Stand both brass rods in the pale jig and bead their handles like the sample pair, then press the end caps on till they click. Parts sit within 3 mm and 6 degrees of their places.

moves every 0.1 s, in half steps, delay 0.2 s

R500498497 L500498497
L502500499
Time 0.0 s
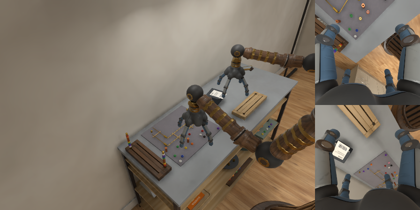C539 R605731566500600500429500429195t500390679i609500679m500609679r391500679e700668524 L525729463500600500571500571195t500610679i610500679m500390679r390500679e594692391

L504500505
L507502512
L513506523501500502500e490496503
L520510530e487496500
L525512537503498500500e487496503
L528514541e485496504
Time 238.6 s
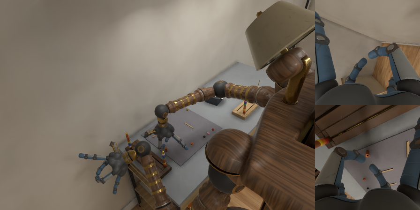C539 R481774485500600500542500591023t500479662i646500657m500522663r354500657e576704529 L393739408411536473483528594012t500516663i644500659m500484663r357500660e496766346

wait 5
R503514500
R503530500500502500500
R504546499e501518492
R504552499e501518492
R504544502
R503532500
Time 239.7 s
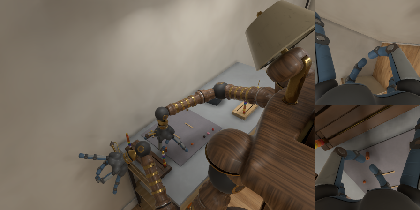C539 R481780485500600500543500590023t500479662i646500657m500522663r354500657e577707528 L393739408411536473483528594012t500516663i644500659m500484663r357500660e496766346

R503514500
hold
R503498500
hold
Rt500502500m500497500
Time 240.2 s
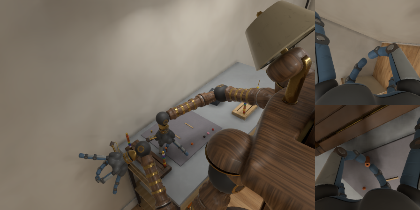C539 R481788485500600500543500590023t500479662i646500657m500522663r354500657e577710526 L393739408411536473483528594012t500516663i644500659m500484663r357500660e496766346

Rt500505500m500495500
hold
Rt500505500m500495500
Rt500505500m500495500
Rt500500499m500499499
Rt500501498i498500502m500496497r502500502
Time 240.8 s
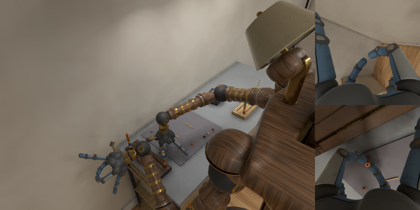C539 R481788485500600500543500590013t500484663i646500657m500517663r354500657e577710526 L393739408411536473483528594012t500516663i644500659m500484663r357500660e496766346

Rt500503496i493500506m500493494r505500504
Rt500505496m500492494r508500506
Rt500505497i492500506m500493495r508500506
R502494499i492500506r508500506
R503478500i492500506r508500505
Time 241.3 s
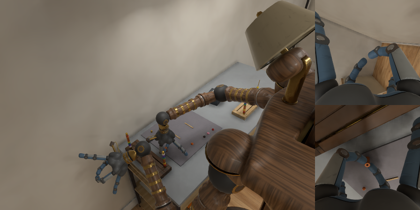C539 R481788485500600500543500590011t500484662i640500662m500515662r360500662e577710526 L393739408411536473483528594012t500516663i644500659m500484663r357500660e496766346

R507458502i492500505r508500505
R523438512502498499500i492500505r508500505e512470521
R541428526i492500505r506500504e529464533
R562442542500496500500i492500505r506500504e557476539
R580462554500496500500i491500505r506500504e578488539
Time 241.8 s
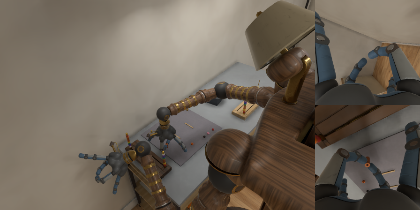C539 R484777487500600501542499591011t500485662i628500670m500515662r371500669e579707529 L393739408411536473483528594012t500516663i644500659m500484663r357500660e496766346

R588474557499496498500r506500504e587490537
R588476557499494498500r507500504e592488534
R589476559499494498500i497500501r507500504e592486528
R589476559500496497500e591486524
R588478557500496497500i497500501r503500501e590484519
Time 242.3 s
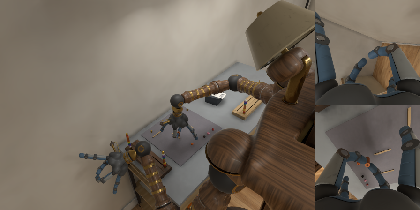C539 R506768502499600500537500593011t500485662i619500676m500515662r380500675e601702539 L393739408411536473483528594012t500516663i644500659m500484663r357500660e496766346

R588478557499494498500e594482514
R586476559499494498500e596480510
R586476559500494497500e592480505
R588476557500496497500e591480501
R587476556502496499500e593476497
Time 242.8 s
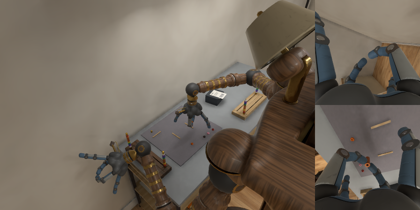C539 R530762518499600500533500594011t500485662i616500677m500515662r385500677e629698544 L393739409411536473483528594012t500516663i644500659m500484663r357500660e496766346

R585474557502496499500e592474492
R587476556499496498500e587478486
R587476556499494498500e586480482
R585476557502494499500e580478478
R585474557502496499500e576476477
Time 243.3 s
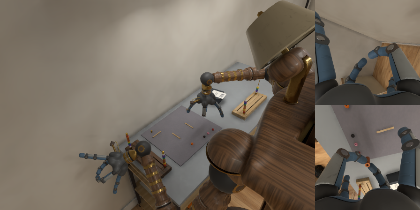C539 R555755535499600500528500596011t500485662i616500677m500515662r385500677e657692542 L393739409411536473483528594012t500516663i644500659m500484663r357500660e496766346

R584474556500496497500e574472476
R584476556500496497500e568476473
R584476556502496499500e566478470
R585474554500494500500e562478468
R585474554500494500500e554478469
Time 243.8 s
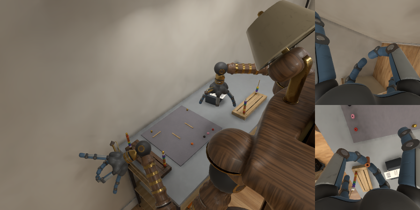C539 R579749551500600500523500597011t500485662i616500677m500515662r385500677e680685534 L393738409411536473483528594012t500516663i644500659m500484663r357500660e496766346

R585476557502496499500t500505497m501494497e550478470
R584476556500496497500e544480472
R584476556500496497500e540480473
R585478554502496499500e537480473
R587482556502494499500e531484475
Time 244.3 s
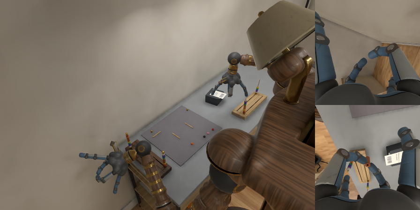C539 R603743567500600500518500598011t500485662i616500677m500516663r385500677e696680524 L394738409411536473483528594012t500516663i644500659m500484663r357500660e496766346

R587486556e528484477
R587490556502496499500t500504497m500493495e523486481
R587492556502494499500e520494481
R585494557502494499500e514492486
R587498556502496499500e511492488
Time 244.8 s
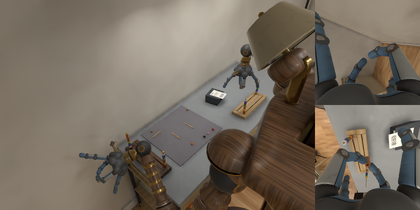C539 R627739583500600500513500599011t500485662i616500677m500516663r385500677e706675516 L394739409411536473483528594012t500516663i644500659m500484663r357500660e495766346

R587498556502496499500e506492495
R587496556502496499500e505494496
R585496557502496499500e498490504
R585496557502494499500e495488507
R583498554502494499500e490496510
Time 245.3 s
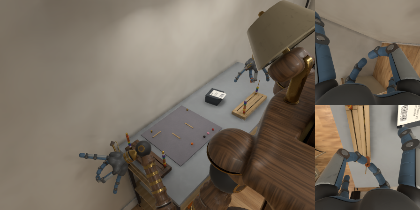C539 R652739600499600500508501600011t500485662i616500677m500516663r385500677e709674513 L394738409411536473483528594012t500516663i644500659m500484663r357500660e496766346

R576498549502496499500e489494512
R557498536
R536496522503498497500
R516496510
hold
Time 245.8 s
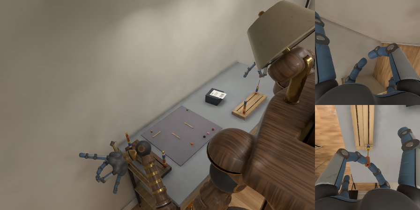C539 R672739613499600499504501600011t500485662i616500677m500516663r385500677e708671515 L394738409411536473483528594012t500516663i644500659m500484663r357500660e496766346

hold
hold
hold
hold
R499496496
R498496494
